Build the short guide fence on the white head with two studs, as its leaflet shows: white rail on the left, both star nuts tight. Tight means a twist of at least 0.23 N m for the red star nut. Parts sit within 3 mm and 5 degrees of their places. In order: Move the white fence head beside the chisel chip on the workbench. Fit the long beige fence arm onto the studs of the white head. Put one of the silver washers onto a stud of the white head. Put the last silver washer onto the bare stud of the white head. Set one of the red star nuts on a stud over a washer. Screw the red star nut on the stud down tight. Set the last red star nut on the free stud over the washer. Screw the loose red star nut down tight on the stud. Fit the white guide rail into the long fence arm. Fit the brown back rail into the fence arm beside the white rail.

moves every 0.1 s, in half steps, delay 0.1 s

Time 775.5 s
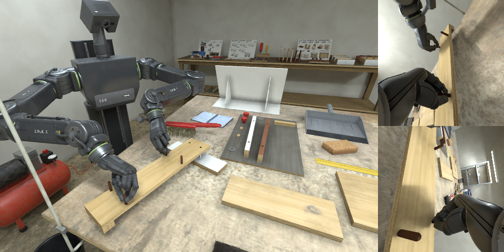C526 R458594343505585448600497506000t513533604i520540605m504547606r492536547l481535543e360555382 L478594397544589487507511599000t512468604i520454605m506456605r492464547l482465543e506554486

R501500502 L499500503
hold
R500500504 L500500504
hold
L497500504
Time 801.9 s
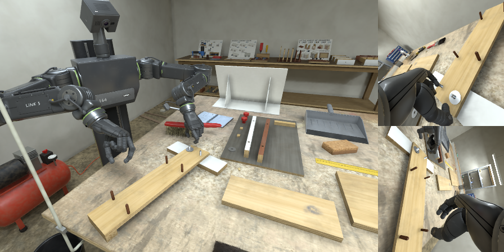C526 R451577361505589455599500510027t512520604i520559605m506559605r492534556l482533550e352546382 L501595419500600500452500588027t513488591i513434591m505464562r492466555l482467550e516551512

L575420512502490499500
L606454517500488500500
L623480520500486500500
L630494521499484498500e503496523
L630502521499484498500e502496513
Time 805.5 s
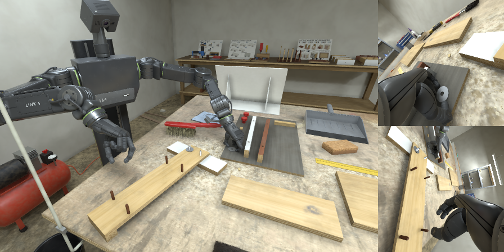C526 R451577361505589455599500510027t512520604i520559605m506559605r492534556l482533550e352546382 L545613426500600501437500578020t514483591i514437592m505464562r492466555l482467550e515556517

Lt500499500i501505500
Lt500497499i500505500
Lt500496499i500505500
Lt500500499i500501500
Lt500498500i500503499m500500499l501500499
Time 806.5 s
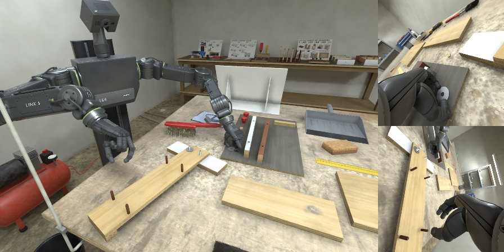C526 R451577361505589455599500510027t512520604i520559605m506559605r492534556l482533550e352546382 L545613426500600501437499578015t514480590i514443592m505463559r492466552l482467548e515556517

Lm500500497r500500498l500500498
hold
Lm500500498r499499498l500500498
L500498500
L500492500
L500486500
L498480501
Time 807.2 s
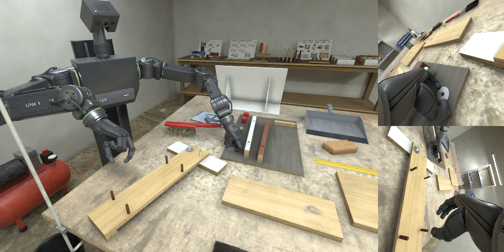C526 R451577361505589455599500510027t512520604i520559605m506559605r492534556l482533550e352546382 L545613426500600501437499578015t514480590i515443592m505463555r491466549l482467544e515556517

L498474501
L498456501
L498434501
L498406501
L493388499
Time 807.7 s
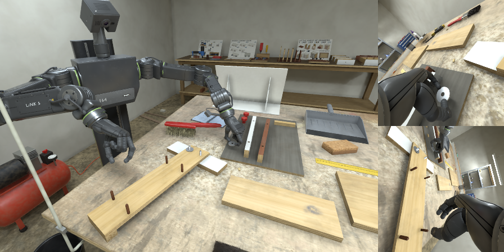C526 R451577361505589455599500510027t512520604i520559605m506559605r492534556l482533550e352546382 L545604426500600501437500578015t514480590i515443592m505463555r491466549l482467544e516553518

L471388487500504500500
L447404473500510500500e501460479
L416438456500514500500
L398470446500516500500
L386492440501518502500
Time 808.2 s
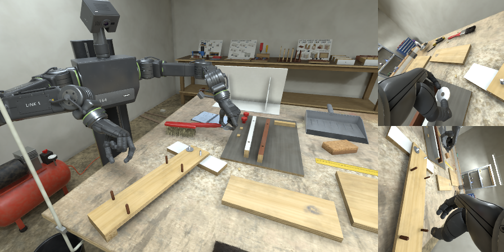C526 R451577361505589455599500510027t512520604i520559605m506559605r492534556l482533550e352546382 L535585421501600500442500581015t514480590i515443592m505463555r491466549l482467544e516546516

L387506442500518500500
L405530451500516500500
L427552465500512500500e490522462
L456566479e493522477
L479564493e496524491
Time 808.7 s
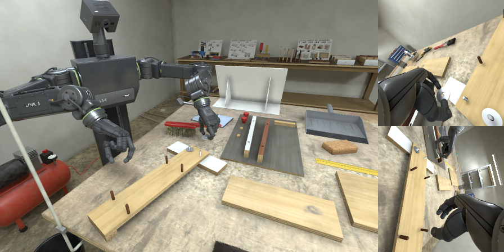C526 R451577361505589455599500510027t512520604i520559605m506559605r492534556l482533550e352546382 L515590410501600501451500587015t514480590i515443592m505463555r491466549l482467544e515547506

L493544499
L499522503
hold
hold
hold
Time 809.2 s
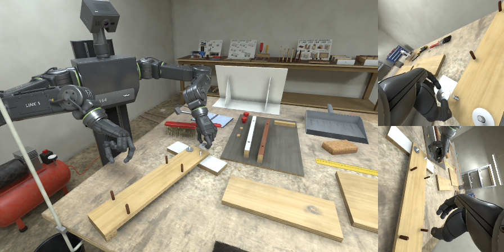C526 R451577361505589455599500510027t512520604i520559605m506559605r492534556l482533550e352546382 L514598409500600501452500588015t514480590i515443592m505463555r491466549l482467544e514551505

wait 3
L490506503495500509500
L481514503492500515500
L479524503492500515500
L484526503495500512500
L492522502
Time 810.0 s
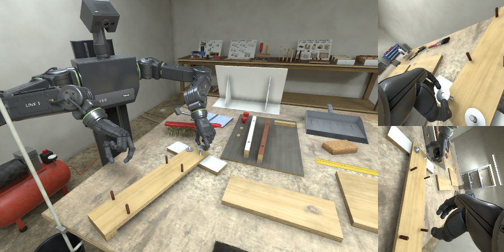C526 R451577361505589455599500510027t512520604i520559605m506559605r492534556l482533550e352546382 L511601409493600497452499588015t514480590i515443592m505463555r491466549l482467544e514552506

L498514501
L502508499
L503506501
L500506500t499499500i501506498m500499499r500499499l500499499
L498508501
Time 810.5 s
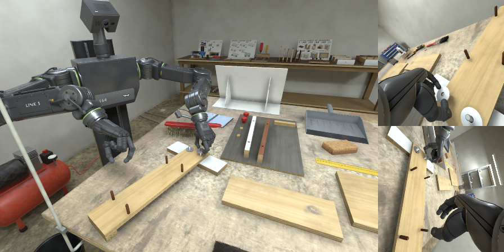C526 R451577361505589455599500510027t512520604i520559605m506559605r492534556l482533550e352546382 L511604409491600497452499588015t514480590i515443592m505463555r491465549l482467544e514554506

L496512502
L497514504
L497512504
hold
hold
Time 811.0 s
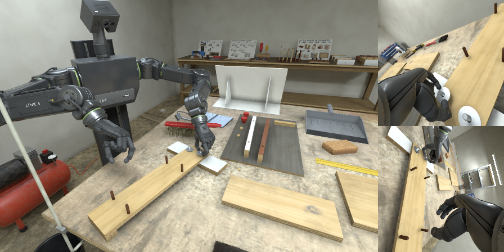C526 R451577361505589455599500510027t512520604i520559605m506559605r492534556l482533550e352546382 L511606409491600497452499588015t514481592i515444592m505462554r491465548l482466544e514556506

hold
Li500503498
Lt500499500i500501500
Lt500501500i500499500
Lt500502500i500499500
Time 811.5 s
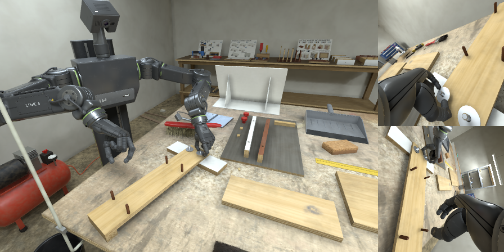C526 R451577361505589455599500510027t512520604i520559605m506559605r492534556l482533550e352546382 L511607409491600497452499588015t514481591i515443592m505462554r491465548l482466544e514556506

Lt500503500i500498500
Lt499506500i499493500m500501503r500500502l500500502
Lt499505499i499492500m500501506r500501503l500501503
Lm500501506l500501502
Lm500500505r500502503l501501503
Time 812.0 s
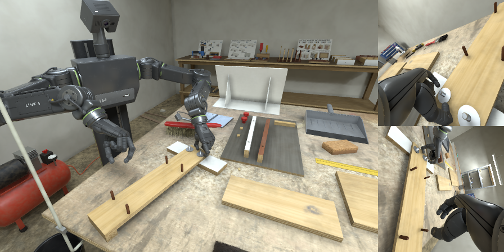C526 R451577361505589455599500510027t512520604i520559605m506559605r492534556l482533550e352546382 L511607409491600497452499588025t513487591i514436592m505464558r491465550l481466546e514556506

Lr500502503l501501503
hold
Lr500500502
Ll500500501
hold
Lr500499501
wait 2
L500480500m500500501
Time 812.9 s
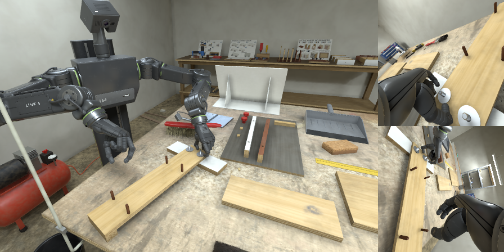C526 R451577361505589455599500510027t512520604i520559605m506559605r492534556l482533550e352546382 L511607409491600497452499588026t513488590i514434591m505464562r492466555l482468550e514556506

L500458500
L498438501
L499428503
L499434503
L499448503e502472495
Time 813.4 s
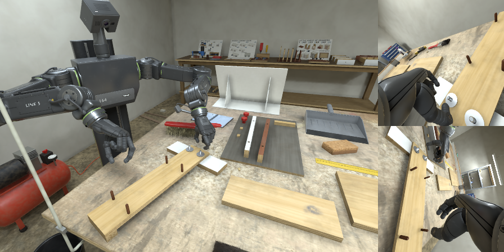C526 R451577361505589455599500510027t512520604i520559605m506559605r492534556l482533550e352546382 L511597409492600496452499588026t513488590i514434591m505464563r492466555l482468550e514553507

L498468501
hold
hold
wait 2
Lt500500501i500499501
Lt501503507i500494508m499499510
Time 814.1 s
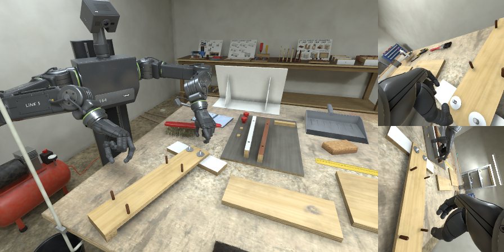C526 R451577361505589455599500510027t512520604i520559605m506559605r492534556l482533550e352546382 L511591409491600497452499588026t513488590i514434592m505464563r492466555l482468550e515549507

Lt501510512i502486513m499489528
Lt500518511i503483510m499463539
Lt501518506i506485504m501452530
Lt500512501i504494501m501462513
Lt499506499i503497500m501479501
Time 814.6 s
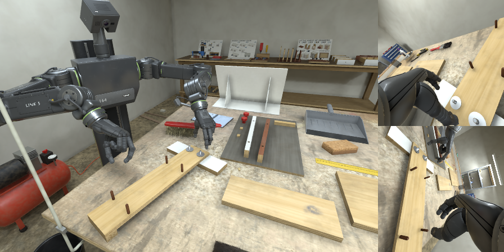C526 R451577361505589455599500510027t512520604i520559605m506559605r492534556l482533550e352546382 L511591409491600497452499588077t514507604i518412604m505424606r492466555l482468550e515549507

hold
hold
L504468507t499490501i500505501m500506500
L511440517500502500500t500484501i500511501m500512500
L532442547499506498500t500485501i500513501m500512500
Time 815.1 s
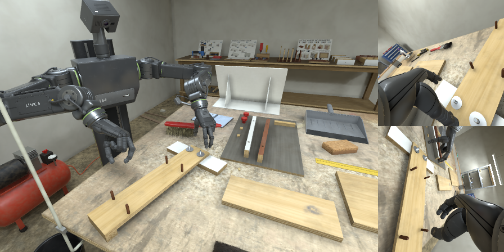C526 R451577361505589455599500510027t512520604i520559605m506559605r492534556l482533550e352546382 L511589410491600497452499588077t513505604i520415605m505415605r492466555l482468550e515548507

L557466579501512497500t500488500i500511500m500512500
L575488603501514497500t500494500i500510500m500512500
L584496612501516497500t500494500i500508500m500505500
L585498614501516497500t500497500i500503500m500504500e499496603
L583500615501516497500e493494599
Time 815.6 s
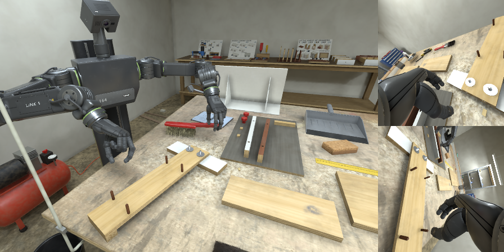C526 R451577361505589455599500510027t512520604i520559605m506559605r492534556l482533550e352546382 L525583427493600497460500592045t513489605i520432606m505431605r492466555l482468550e517546523

L582500613501514497500t500494499i500502499m500504499r500500499l500499499
L582500613500514496500t500499500i500501500m500501500r500500501l500500501
L582500613500514496500t500501500r500500501
L582500613502514495500
L582500613503516496500
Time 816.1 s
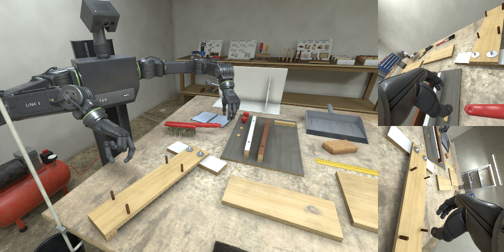C526 R451577361505589455599500510027t512520604i520559605m506559605r492534556l482533550e352546382 L543584452496600498470501595042t513487604i520433606m505433605r492466556l482467550e514546543

L582500613503516496500
L582500613501516497500
L582500613500514496500
L582500613500514496500
L580502608502514495500
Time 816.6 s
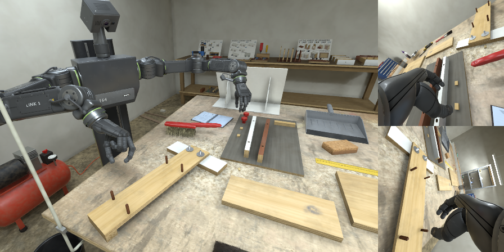C526 R451577361505589455599500510027t512520604i520559605m506559605r492534556l482533550e352546382 L561584476498600499481501598042t513488604i520433606m505433605r492466556l482468550e511545554

L559516585503512496500
L538528555
L518526527501504497500
hold
hold
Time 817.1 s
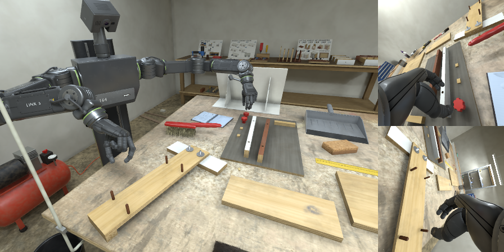C526 R451577361505589455599500510027t512520604i520559605m506559605r492534556l482533550e352546382 L572588490499600499488501599042t513488604i520433606m505433605r492466556l482468550e510546554

hold
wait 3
L495498498
hold
hold
hold
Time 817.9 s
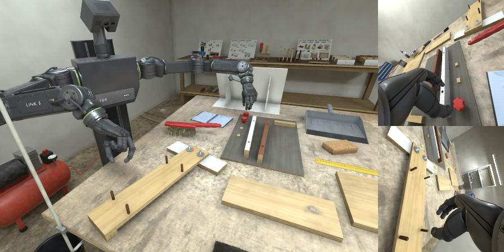C526 R451577361505589455599500510027t512520604i520559605m506559605r492534556l482533550e352546382 L572588490500600499488501599042t513488604i520433606m505433605r492466556l482468550e510546555

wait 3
L497526504502498499500
L499554507502496499500
L497572508
L498572505500496500500
L496560502
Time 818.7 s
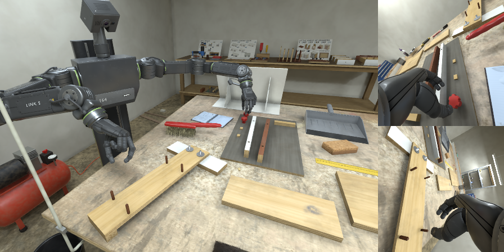C526 R451577361505589455599500510027t512520604i520559605m506559605r492534556l482533550e352546382 L572596490500600500487500599042t513488604i520433606m505433605r492466556l482468550e510548555

L496546502
L496526500
L498512501
hold
hold
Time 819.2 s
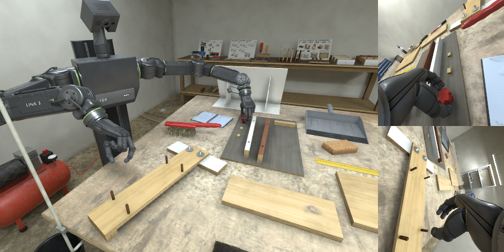C526 R451577361505589455599500510027t512520604i520559605m506559605r492534556l482533550e352546382 L572605491500600500485500599042t513488604i520433606m505433605r492466556l482468550e510550554

hold
Lt500497500i500503500m500503500
Lt500495500i500505500m500505500
Li500505500m500505500
Lt500496500i500506500m500505500
Lt500496500i500507500m500505500
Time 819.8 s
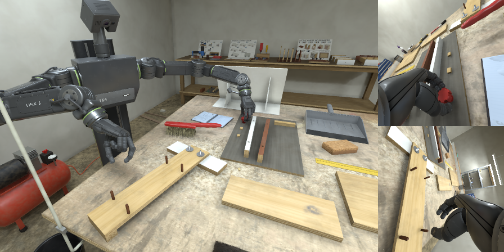C526 R451577361505589455599500510027t512520604i520559605m506559605r492534556l482533550e352546382 L572605491500600500485500599033t513484604i520438606m505438605r492466556l482468550e510550554

Lt500496500i500507500m500505500
Lt500496500i500507500m500505500
Lt500501500i500503499m500501500
Lt500493498i500505498m500503498r500500499l501500499
Lt501485496i499508497m500506497r500500497l501500498
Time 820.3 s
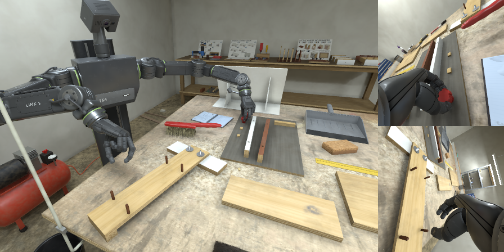C526 R451577361505589455599500510027t512520604i520559605m506559605r492534556l482533550e352546382 L572605491500600500485500599026t513482605i520444606m505443606r492466556l482468550e510550554

Lt502479494i499510497m500508497
Lt502481495r500500497l501500498
Lt502481495i498511497m499509497l501500498
Lr500500498
Lr500500498l500500498
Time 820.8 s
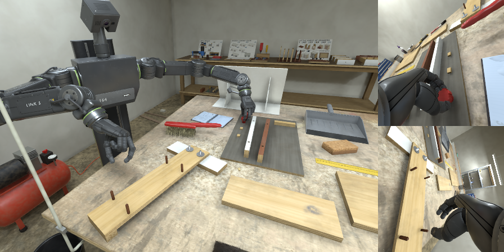C526 R451577361505589455599500510027t512520604i520559605m506559605r492534556l482533550e352546382 L572605491500600500485500599023t512479604i520445605m505444605r492466552l483467547e510550554

hold
Lr500500498l500500498
R501500502t500499500m500501500 L497490499
R505502506 L497478499
R512504510500498500500 L496454500r500499498l500499499e502484504
R516506514 L496428502e502478504
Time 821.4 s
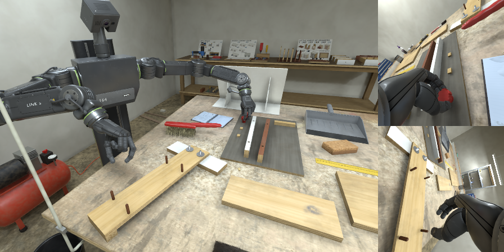C526 R452577361505589455599500510027t512519604i520559605m506559605r492534556l482533550e353546382 L572605491500600500485500599023t512480604i520445606m505444605r492467549l482467545e510550554

R520508517500496500500 L494404496
R523510520500496500500 L488388490500496500500
R528510520500494500500 L468398471500490500500
R530512521 L445426447500480500500
R529512523500494500500 L424458426500474500500
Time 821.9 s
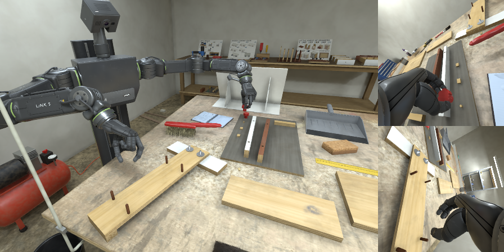C526 R457579365506589455599500513028t512519604i520559605m506560605r492534556l482533550e357547382 L570586489500600500483500599023t512480604i520445606m505444605r492466548l482466544e510545556

R530512525 L410480413500470500500
R530512525500494500500 L406492408500468500500
R532512524 L403496407498466501500
R532512524500494500500 L403498407498466501500
R532512524 L403498407498466501500
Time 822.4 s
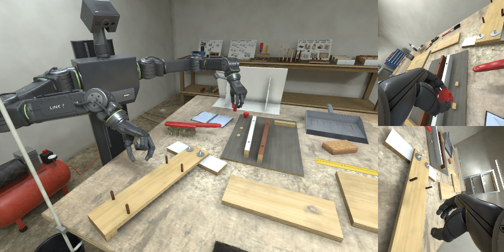C526 R464582370507589455599501517028t512519604i520559605m506560605r492534556l482533550e364549382 L553581471500600501462499593023t512480604i520445606m505444605r492466548l482466544e509544557

R531512523501494497500 L403500407498466501500e525502441
R531512523 L405500406498468501500e527498429
R528516522500494500500 L405498406498468501500
R526522521 L403498407498466501500
R520528519500496500500 L403498407498466501500e522490387
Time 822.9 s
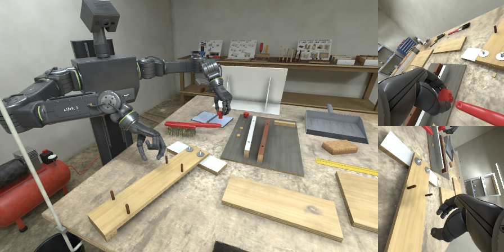C526 R471585374509589456598500520028t512519604i520559605m506560605r492534556l482533550e371550383 L533581451500600501441499581023t512480604i520445606m505444605r492466548l482466544e514545545

R514532515e513512505 L403500407500466500500e515470377
R509532509e509518505 L405498406499466498500e506450366
R502532504 L403498407499466498500e492424361
R498528501 L407502410499468498500e475408358
R498524501 L411510414500468500500e462414358
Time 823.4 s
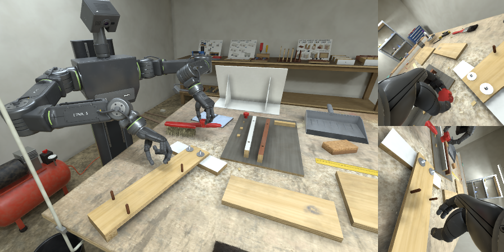C526 R475592377510589456598501522028t512519604i520559605m506560605r492534556l482533550e374554384 L512581431499600500422499563023t512480604i520445606m505444605r492466548l482466544e516538519

R498518501 L429522432500474500500e457434381
R499516503 L456538459e468462420
R499512503 L480540486e480480459
L495528498e491494482
R499500503
